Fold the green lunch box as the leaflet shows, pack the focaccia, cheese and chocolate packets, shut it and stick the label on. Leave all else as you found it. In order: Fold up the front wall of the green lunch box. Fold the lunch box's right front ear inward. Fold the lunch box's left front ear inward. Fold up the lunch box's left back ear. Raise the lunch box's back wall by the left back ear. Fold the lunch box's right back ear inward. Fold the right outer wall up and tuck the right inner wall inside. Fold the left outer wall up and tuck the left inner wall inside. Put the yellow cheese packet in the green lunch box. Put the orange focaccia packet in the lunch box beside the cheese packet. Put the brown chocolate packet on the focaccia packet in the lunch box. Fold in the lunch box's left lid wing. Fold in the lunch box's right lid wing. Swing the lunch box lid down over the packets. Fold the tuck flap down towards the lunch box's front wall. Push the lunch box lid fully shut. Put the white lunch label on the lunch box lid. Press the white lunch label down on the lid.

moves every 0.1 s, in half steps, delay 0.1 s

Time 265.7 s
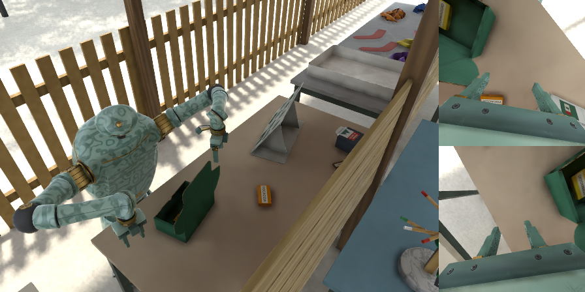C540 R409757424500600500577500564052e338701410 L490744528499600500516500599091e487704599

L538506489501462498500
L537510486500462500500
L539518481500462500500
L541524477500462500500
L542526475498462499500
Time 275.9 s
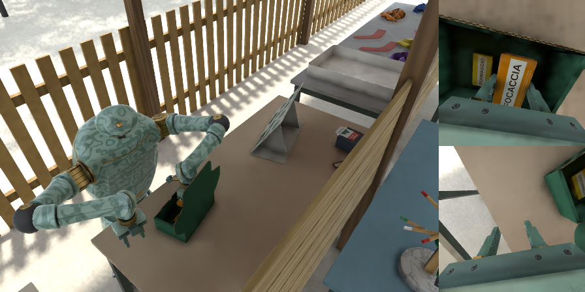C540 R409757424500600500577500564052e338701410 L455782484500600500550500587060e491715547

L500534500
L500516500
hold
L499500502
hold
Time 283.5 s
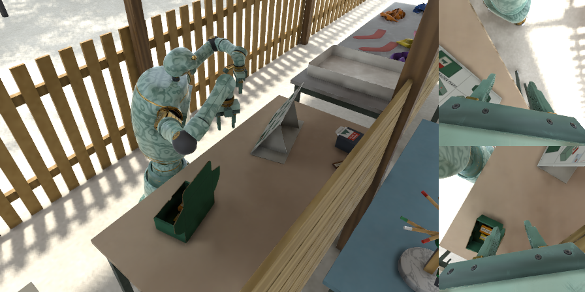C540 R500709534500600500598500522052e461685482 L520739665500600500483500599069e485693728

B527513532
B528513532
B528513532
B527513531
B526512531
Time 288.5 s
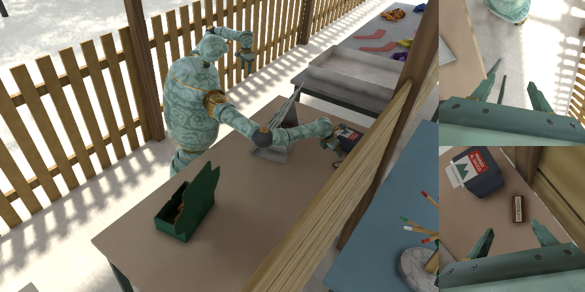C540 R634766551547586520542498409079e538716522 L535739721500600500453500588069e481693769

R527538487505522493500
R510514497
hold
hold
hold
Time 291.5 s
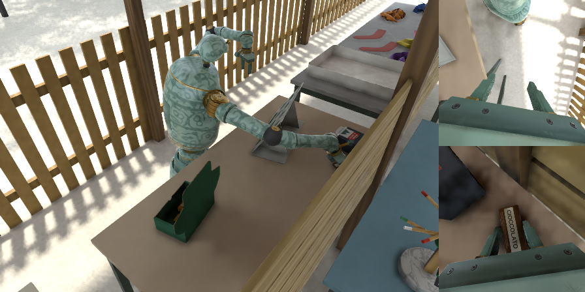C540 R650788553552584516530500405043e551726537 L535739721500600500453500588069e481693769

R500500500500500500497
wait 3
R489458500
R478416500
R471392502
R467396502
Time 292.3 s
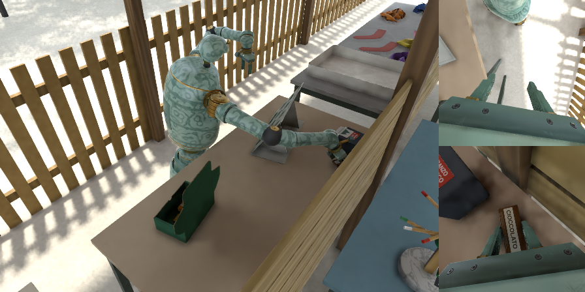C540 R648780553552584516530500404042e549722533 L535739721500600500453500588069e481693769

R463398503499500502500
R455400506499500504500
R445400509499500508500
R436402510498500510500
R434404511496500509500
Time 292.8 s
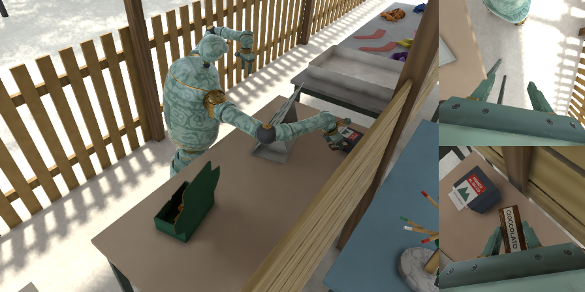C540 R637755554550585515529500404042e541712524 L535739721500600500453500588069e481693769

R432404510496500509500
R432404510498500510500
R432404510498500510500
R434404511498500510500
R433406513498498510500
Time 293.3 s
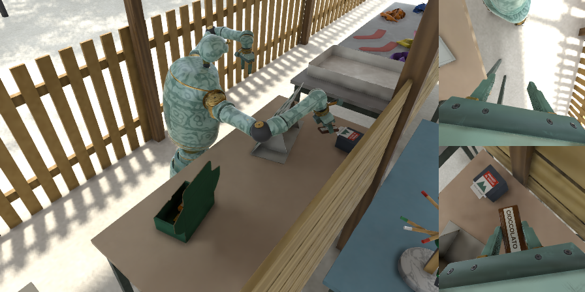C540 R618728557542590513529500404042e534704520 L535739721500600500453500588069e481693769

R429414518496498511500
R426424525496500511500
R422438536496500509500
R417452548498500510500e491472501
R413468559498500510500
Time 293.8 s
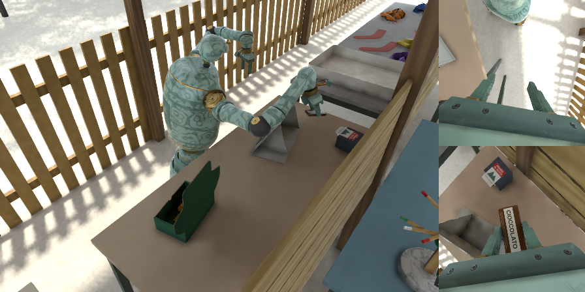C540 R602710562536593511529500404042e533698520 L535739721500600500453500588069e481693769

R410480568498500512500
R408488572498498512500
R407488574498498510500
R406488573498500510500
R406488573498500512500
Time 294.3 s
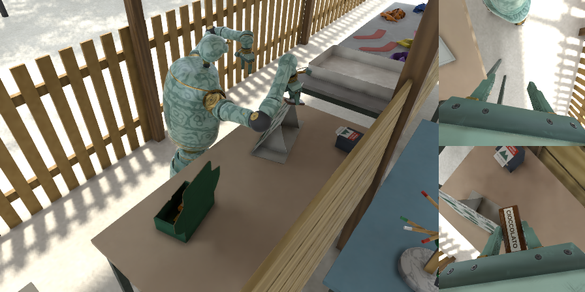C540 R579705579528596509530500404042e534693522 L535739721500600500453500588069e481693769

R407490574498498512500
R413490570498498510500
R442494544
R475496516499500504500
hold
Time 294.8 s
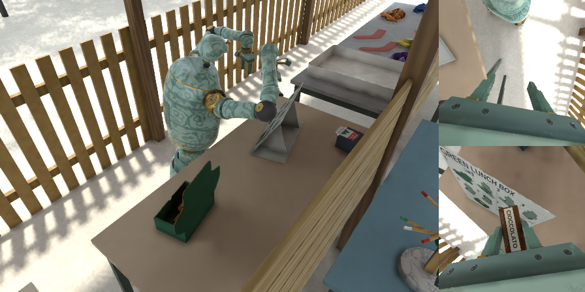C540 R558703595521598506530500405042e540686530 L535739721500600500453500588069e481693769

hold
hold
hold
R500500500
B497499498
B489498493
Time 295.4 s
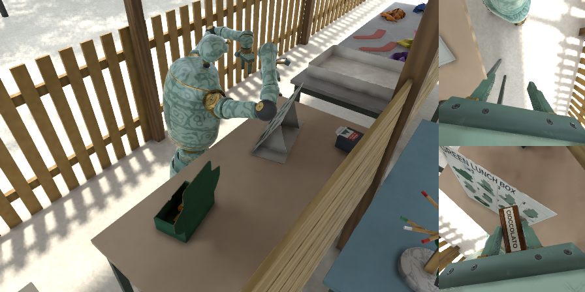C540 R558703595520598506530500405042e540686530 L535739721500600500453500588069e481693769

B478496486
B466494479
B455492473
B446491468
B439490463
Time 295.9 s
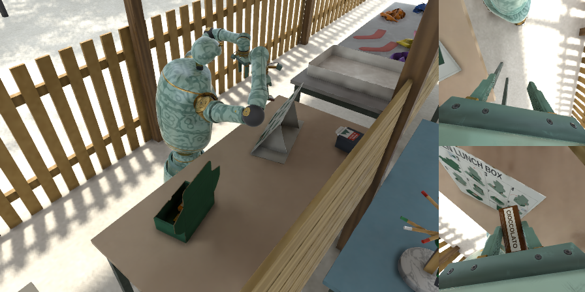C540 R544703583520598505524500403042e522686519 L528739710500600500458500591069e477693761

B435490460
B433490459
B434490460
B437490462
B443490465
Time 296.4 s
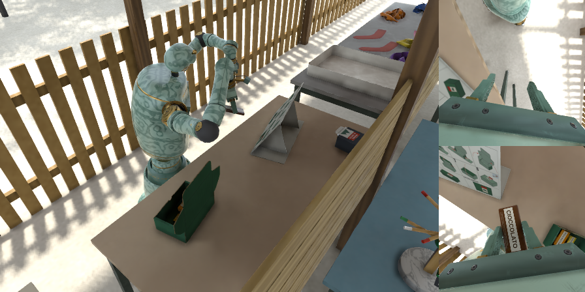C540 R504703556521598502510500401042e474686496 L506739684500600500471499596069e464693742

B450491470
B460493476
B471495482
B483497489
B493498495
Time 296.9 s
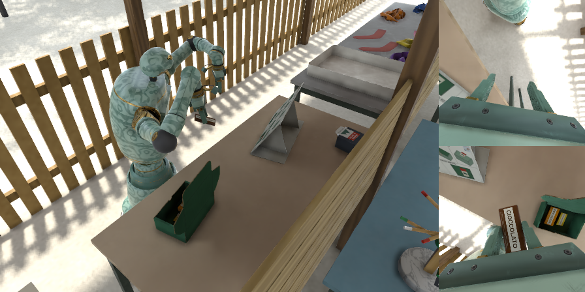C540 R473703540521598500500500400042e438686483 L489739667500600501481499598069e453693729

B497495495
B495489490
B491482482
B487476475
B484470470
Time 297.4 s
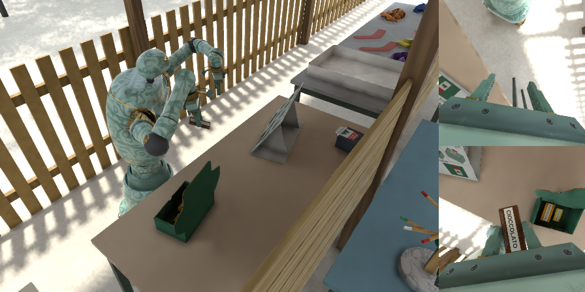C540 R468703533521598499497499400042e429686477 L488739659500600500484500599069e453693722

B481465465
B478461460
B476458456
B475455454
B474453452
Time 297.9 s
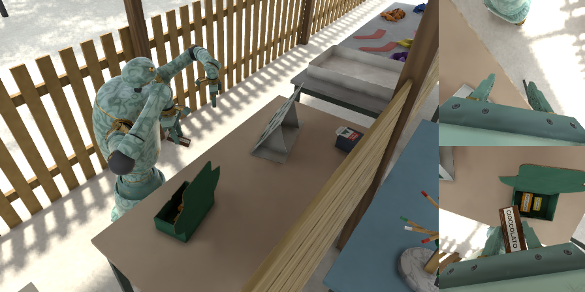C540 R446703504520598496483500401042e400686453 L482739626500600500498500600069e456693693

B473452451
B473452450
B473453451
B475455454
B477458457
